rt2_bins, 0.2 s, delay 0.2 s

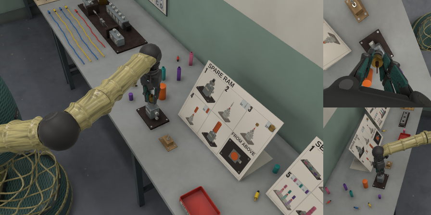R 808 -56 132, 0 0 -100, -89 45 0, 25. Base. Camera 702 -1033 1130, 10 67 -74, 99 -15 0

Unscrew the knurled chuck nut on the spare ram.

0 128 128 129 128 128 210 212 128 128 128
